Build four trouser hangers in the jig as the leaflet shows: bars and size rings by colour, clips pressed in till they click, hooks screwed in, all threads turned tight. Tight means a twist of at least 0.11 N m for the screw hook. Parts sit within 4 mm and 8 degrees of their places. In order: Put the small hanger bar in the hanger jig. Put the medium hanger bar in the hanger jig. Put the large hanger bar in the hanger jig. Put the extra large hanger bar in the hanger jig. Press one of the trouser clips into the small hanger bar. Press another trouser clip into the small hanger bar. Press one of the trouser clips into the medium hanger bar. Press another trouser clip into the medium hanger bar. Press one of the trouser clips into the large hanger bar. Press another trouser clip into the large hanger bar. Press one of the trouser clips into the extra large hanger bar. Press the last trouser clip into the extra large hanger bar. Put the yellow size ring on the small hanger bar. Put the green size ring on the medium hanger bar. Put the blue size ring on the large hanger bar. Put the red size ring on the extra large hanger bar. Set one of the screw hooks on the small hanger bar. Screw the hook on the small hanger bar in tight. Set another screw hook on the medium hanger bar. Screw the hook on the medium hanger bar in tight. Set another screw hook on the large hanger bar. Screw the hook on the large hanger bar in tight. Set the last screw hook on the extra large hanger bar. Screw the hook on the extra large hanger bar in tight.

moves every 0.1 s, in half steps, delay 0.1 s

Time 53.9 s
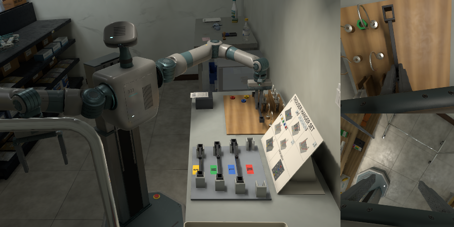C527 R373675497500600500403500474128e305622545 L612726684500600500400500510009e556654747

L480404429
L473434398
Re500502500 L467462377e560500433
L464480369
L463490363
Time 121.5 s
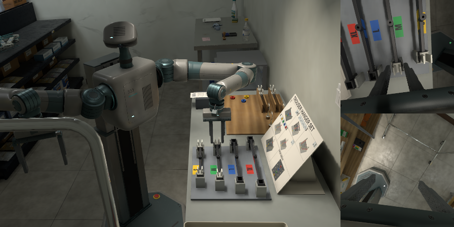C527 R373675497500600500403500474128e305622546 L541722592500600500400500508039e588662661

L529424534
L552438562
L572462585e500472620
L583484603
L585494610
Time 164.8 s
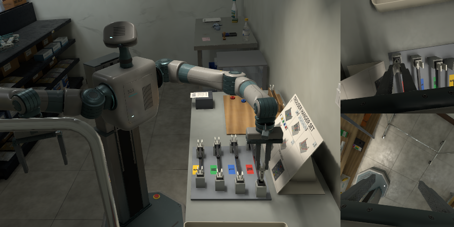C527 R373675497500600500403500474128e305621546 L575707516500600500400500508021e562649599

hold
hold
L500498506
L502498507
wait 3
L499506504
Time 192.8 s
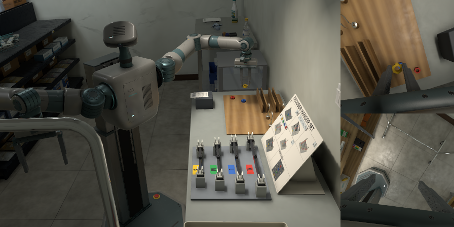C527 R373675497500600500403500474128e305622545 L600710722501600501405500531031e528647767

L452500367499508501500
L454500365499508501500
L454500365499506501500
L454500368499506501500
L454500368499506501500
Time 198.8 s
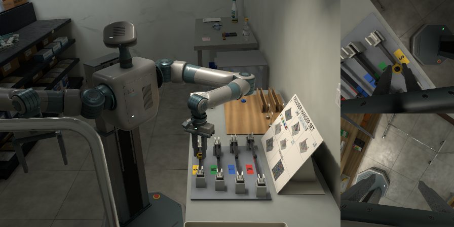C527 R373675497500600500403500474128e305622546 L517721562500600500418500557031e577661622

L500514503
L500508503499500499513
hold
hold
hold
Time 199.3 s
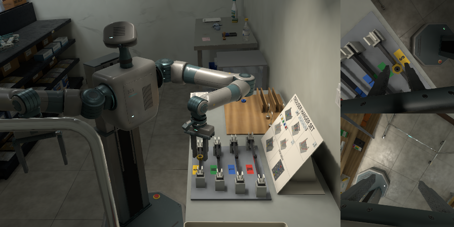C527 R373675497500600500403500474128e305622546 L517724562500600500418500557044e577662623

L500496503
L500480503
L503462505
L524444524
L548436548500504500500
L575446572500512500500
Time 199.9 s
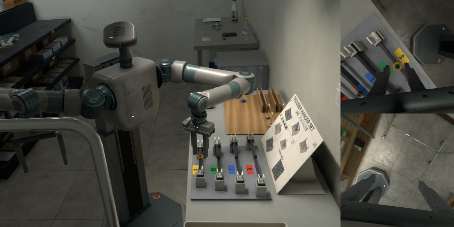C527 R373675497500600500403500474128e305622546 L518719563500600500418500557044e578659624

L593464588501522501500
L602482596501528501500
L604492597500530500500
L601496597501532499500e525496640
L601498597501532499500
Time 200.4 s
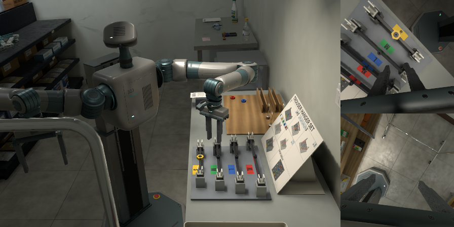C527 R373675497500600500403500474128e305622546 L538711581500600500427500569044e587656650

L604498597501532499500
L604498597500530500500
L605498598500530500500
L604500597500530500500
L604500597501532499500e480494622
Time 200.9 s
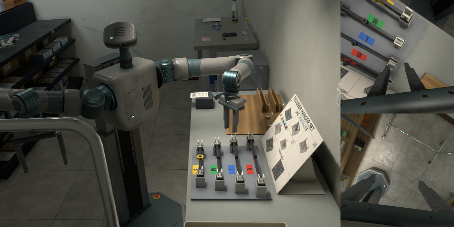C527 R373675497500600500403500474128e305622546 L560711601499600500446500584044e588656681

L604500597501532499500
L604498597500532497500
L604498597500532497500
L604498597500532497500
L606498594501532499500
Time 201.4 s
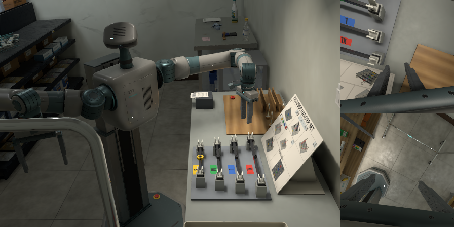C527 R373675497500600500403500474128e305623546 L583711622500600500467500594044e583656706

L609498588501530499500
L614498582501530499500e480494544
L619498571500532497500e487492526
L624500559500532497500
L623506542500530497500
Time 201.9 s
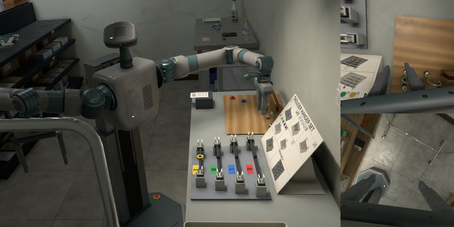C527 R373675497500600500403500474128e305622546 L608711640499600500490500600044e577655719

L615514527501524499500
L589526514501516499500
L558534506
L530530502
L511522499
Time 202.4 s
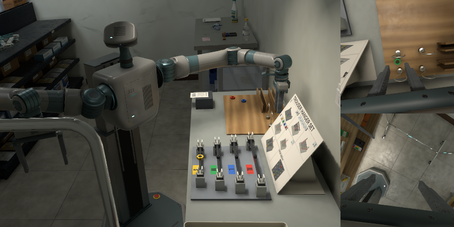C527 R373675497500600500403500474128e305622546 L630715647499600500506500600044e580656714

hold
L499504499
L499500499499500499500
hold
hold
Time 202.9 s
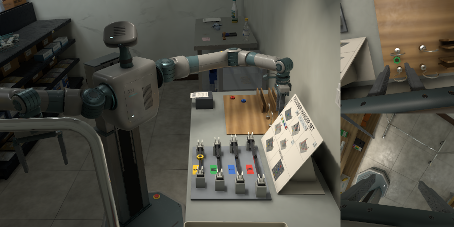C527 R373675497500600500403500474128e305622546 L632718647500600500507500600044e580657713

hold
hold
L497498500
L496498499
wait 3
L499512501
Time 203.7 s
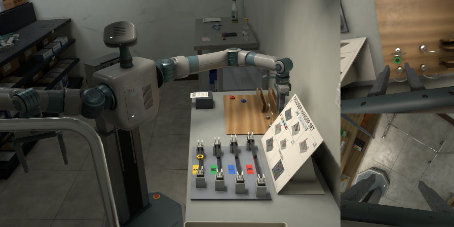C527 R373675497500600500403500474128e305622546 L631718646500600500507500600044e580657714

L499530501500498500500
L499552504
L499566501500496500500
L499574501
L499574501
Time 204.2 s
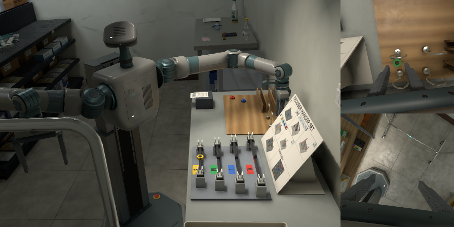C527 R373675497500600500403500474128e305622546 L631728646500600500505500600044e580660714

L499564501e500514497
L499550501
L499532501
L499522501
hold
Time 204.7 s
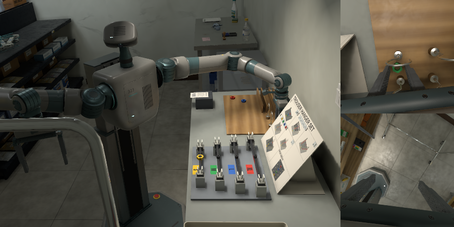C527 R373675497500600500403500474128e305622546 L631740647500600500505500600044e580663713

hold
hold
L499498501500500500460
L499498501500500500460
L499498501500500500460
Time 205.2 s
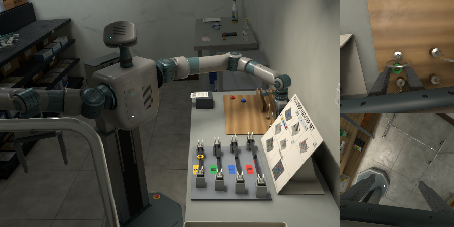C527 R373675497500600500403500474128e305622546 L631741647500600500505500600031e580664713

L497498500500500500490
L497498500500500500490
L499498501500500500490
L499498501
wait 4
L499482501
L499462501
L499426501
L496396502
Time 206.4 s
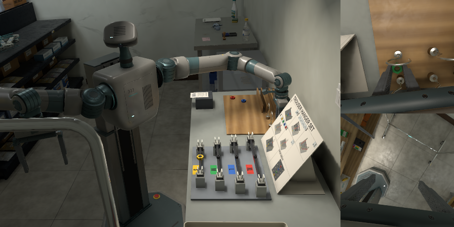C527 R373675497500600500403500474128e305622546 L631737647500600500505500600031e580663713

L490376499500492500500
L476374497500482500500
L442400494500476500500
L407430487500472500500e489476528
L384464474501472501500e489484525
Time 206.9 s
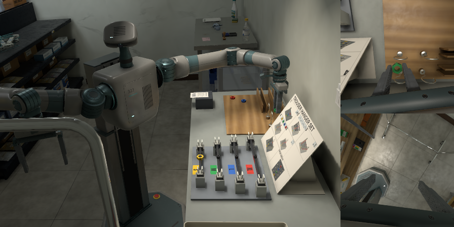C527 R373675497500600500403500474128e305622546 L626713646501600500494500600031e579657715

L377484458500472503500
L380496439500472503500
L386500423500472503500
L393502410500470503500
L399502403500470503500
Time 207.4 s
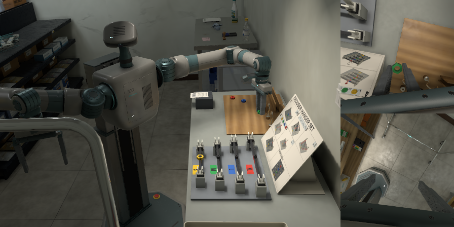C527 R373675497500600500403500474128e305622546 L601710634501600500473500596031e579655716

L406500398499472501500e533498414
L409500395499472501500
L409498395499472501500
L410498396499472501500
L410498396499472501500
